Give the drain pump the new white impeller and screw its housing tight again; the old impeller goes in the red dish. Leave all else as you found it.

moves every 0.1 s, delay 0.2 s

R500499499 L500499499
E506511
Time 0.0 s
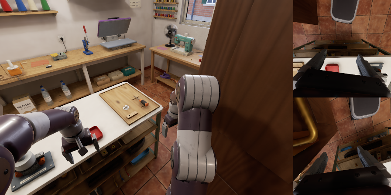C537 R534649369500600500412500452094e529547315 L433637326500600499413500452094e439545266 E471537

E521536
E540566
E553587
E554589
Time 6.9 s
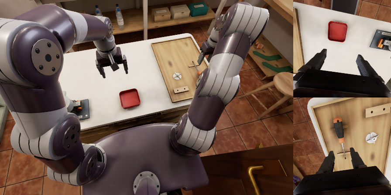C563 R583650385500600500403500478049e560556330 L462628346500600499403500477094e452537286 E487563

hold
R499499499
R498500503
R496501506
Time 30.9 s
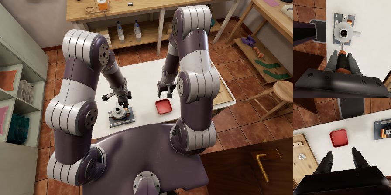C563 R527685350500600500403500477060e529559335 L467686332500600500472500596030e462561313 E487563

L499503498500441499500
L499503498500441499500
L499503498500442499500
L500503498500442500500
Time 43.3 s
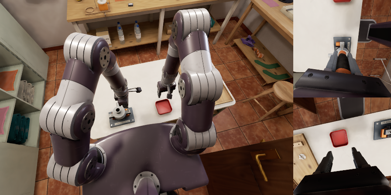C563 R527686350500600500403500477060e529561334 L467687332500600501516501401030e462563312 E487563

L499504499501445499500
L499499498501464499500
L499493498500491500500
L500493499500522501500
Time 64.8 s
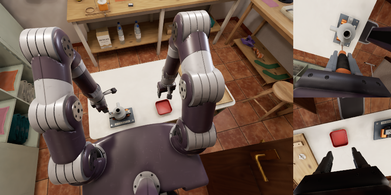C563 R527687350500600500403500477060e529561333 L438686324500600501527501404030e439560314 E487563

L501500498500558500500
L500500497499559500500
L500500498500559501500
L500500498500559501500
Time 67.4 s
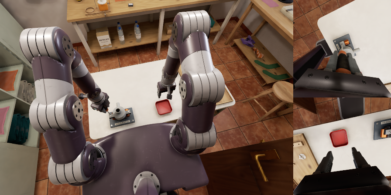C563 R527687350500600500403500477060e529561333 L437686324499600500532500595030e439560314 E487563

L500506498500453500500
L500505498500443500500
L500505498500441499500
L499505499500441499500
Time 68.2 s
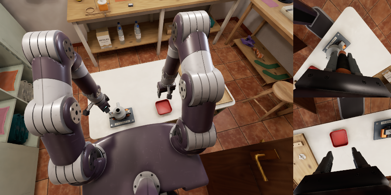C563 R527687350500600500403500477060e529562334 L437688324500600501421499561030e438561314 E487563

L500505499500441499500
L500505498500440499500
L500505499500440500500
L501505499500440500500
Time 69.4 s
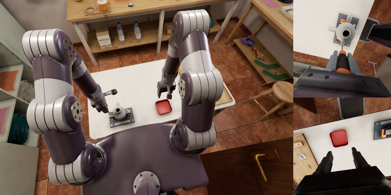C563 R527687350500600500403500477060e529561334 L437687325500600501542501409030e439561314 E487563

L499504499500444499500e499504504
L499499499499465499500
L500494499499491499500e500495501
Re500501498 L500493499500523500500e501495498
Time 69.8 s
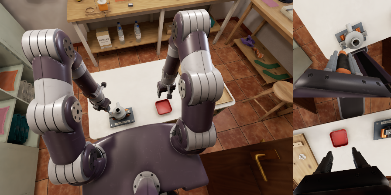C563 R527687350500600500403500477060e529561334 L437687325499600501596501473030e438561314 E487563

L501496498500547501500e501498497
L501499497500557501500e500500499
L501499498500558501500e499501499
L500500499499558501500e500501498
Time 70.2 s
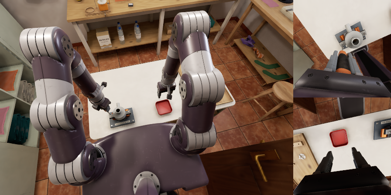C563 R527687350500600500403500477060e529561333 L438686324500600501581501441030e439559314 E487563

L500500499499559501500e499501499
L500499499499559500500e498501498
L500500498499559500500
L500500497500559501500
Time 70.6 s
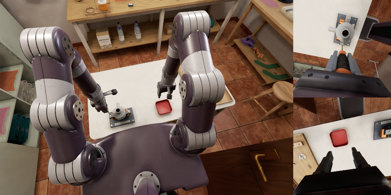C563 R527687350500600500403500477060e529562333 L438686324500600501517501401030e439560314 E487563

L500500498500558501500
L500500498500558501500
L500500498500559501500
L500499498500559501500
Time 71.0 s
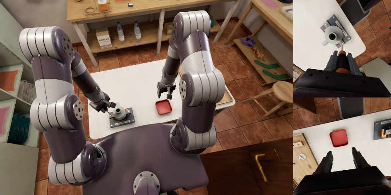C563 R527687350500600500403500477060e529562333 L438686324500600501434500424030e439559314 E487563

L500499498500559501500
L499500498499559501500
L499499499499559501500
L500499500500558501500
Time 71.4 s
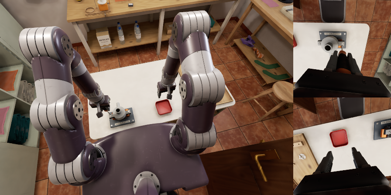C563 R527687350500600500403500477060e529562333 L438686324500600501400500503030e439559314 E487563

L500499500500558500500
L500499500500559500500e500500498
L500499499500559501500
L500499499500559501500
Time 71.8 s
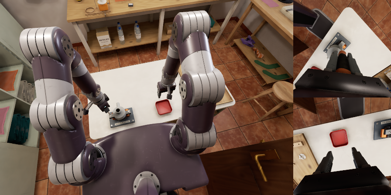C563 R527687350500600500403500477060e529562333 L437686324500600500440500580030e439560314 E487563

L500499499500555500500e500500498
L500499499500534500500e500500498
L500499499500513500500e502504481
Le502504481
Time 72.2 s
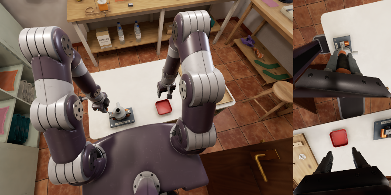C563 R527687350500600500403500477060e529561333 L437686324499600500521500598030e439559314 E487563

Le502504482
hold
hold
L500502499
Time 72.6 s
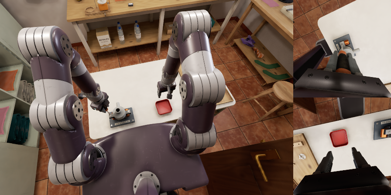C563 R527686350500600500403500477060e529561333 L437685324499600500531500595030e439559313 E487563

L501506499500496500500
L501507498500476500500
L500506498500454500500
L500505497501442500500
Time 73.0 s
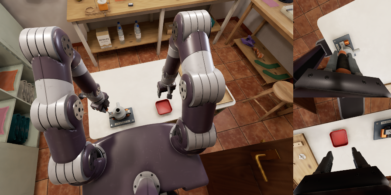C563 R527686350500600500403500477060e529561333 L437687324500600500530500595030e439560314 E487563

L500505497501440499500
L501505498501440500500
L501505499500440499500
L500505500499440499500
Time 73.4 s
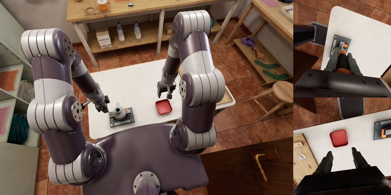C563 R527686350500600500403500477060e529561333 L437687325500600501456499590030e438561315 E487563

L500505500499440498500
L500505500499440497500
L500505500499440497500e498506499
L500505500499440498500e498506501
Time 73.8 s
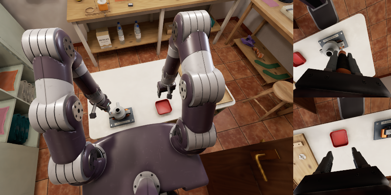C563 R526687350500600500403500477060e528561333 L437687324498600502402498522030e438560314 E487563

L500505500499440498500e498506503
L500505500499440498500e499506503
L500505500500440498500e499505503
L500505500500440498500e500506502
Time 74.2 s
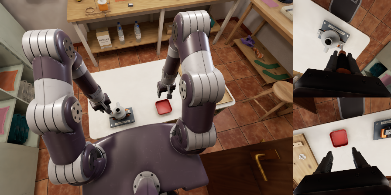C563 R527687350500600500403500477060e529561334 L437687325499600501421500438030e439561314 E487563

L500505500500440498500e500506503
L500505500500440498500e500506503
L500505500500441498500e500505503
L500505500500441498500e499505503
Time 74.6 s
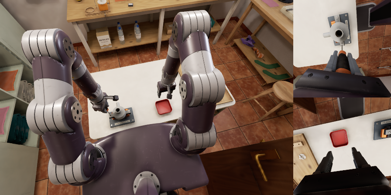C563 R527687350500600500403500477060e529561333 L437687325499600501499501400030e439561314 E487563

L500505500500440498500e499506503
L500505500500440499500e499506503
L500504500500444499500e499505503
L499499500500465499500
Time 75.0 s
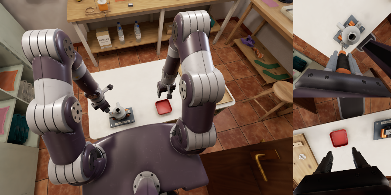C563 R527687350500600500403500477060e529561333 L437687325499600501577501436030e439561314 E487563

L499494499500491499500e502502467
L500493499500520500500e503503464
L501493499499544501500e505502467
Re500500499 L501493500498558500500e504500477
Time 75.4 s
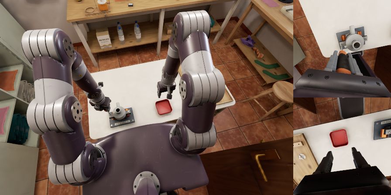C563 R527687350500600500403500477060e529561333 L437687324500600501598501483030e439561313 E487563

L500496501499558499500e498500490
L500500499498555498500e496503495
L500500499498555498500e496503496
L501499499498556498500e496503496
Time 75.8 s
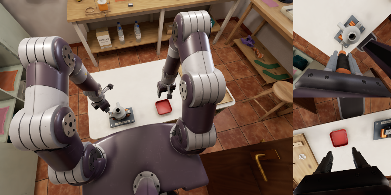C563 R527686350500600500403500477060e529561333 L438685325497600502562503421030e441560307 E487563

L501499498498555498500e497503496
L500499498498555498500e497504495
L500499498498555498500e496504495
Re500501500 L500500499498555498500e497503497
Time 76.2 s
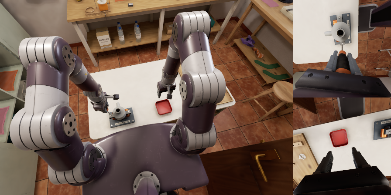C563 R527687350500600500403500477060e529562332 L438686324497600502484501401030e441560307 E487563

L500499499498555499500e497503496
L500499499498555499500e497503495
L500499499498556499500e497503495
L500499499498556499500e496501498
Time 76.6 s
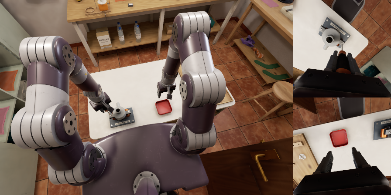C563 R527687350500600500403500477060e529562332 L438686324498600502417499445030e441560307 E487563

L499499499498551499500e496502497
L498499499499536498500e494501498
L497499499500529497500e492500499
Le492501499
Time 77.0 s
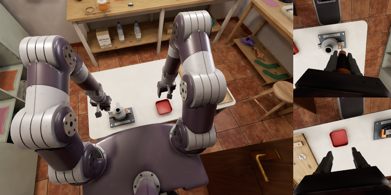C563 R527686350500600500403500477060e529561332 L438685324497600500400497507030e442560307 E487563

Le492501499
L497499499500530497500
Le490494527
L501502500500494500500
L501504502500490501500
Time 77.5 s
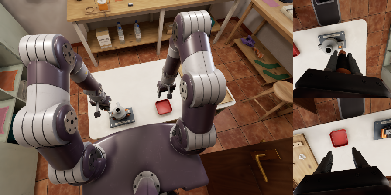C563 R527687350500600500403500477060e529562333 L437685325497600501402497520030e440559311 E487563

L501505498500507499500
L500507497501492498500
L500507499501461499500
L500507499501447499500
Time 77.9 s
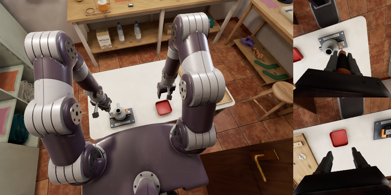C563 R527689350500600500403500477060e529563333 L438689324499600500403499526030e439562314 E487563

L500507500501443498500
L499507500501443498500
L499500500500500500500
R500500499
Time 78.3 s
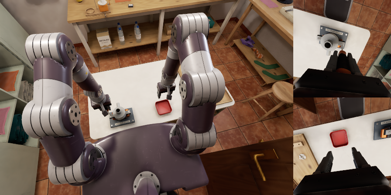C563 R527689351500600500403500477060e529563334 L437689325499600500408499461030e439563314 E487563

hold
hold
hold
L500500500500498500500
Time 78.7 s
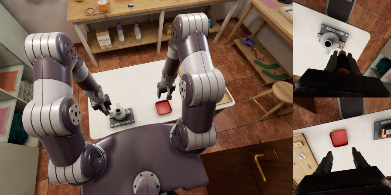C563 R527689350500600500403500477060e529563333 L438689325499600500408499461030e439563313 E487563

L500501500500489500500
L500503500501478500500
L500503500501464500500
L500503500501451500500
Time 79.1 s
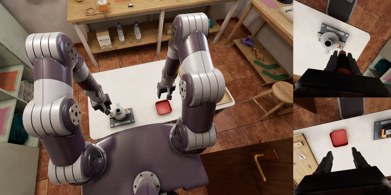C563 R527689350500600500403500477060e529563334 L438689325499600500411499455030e440563313 E487563

Re500500499 L499503499502446499500e499503504
L499503499502444499500
L500503500501444499500
L500503500501443500500
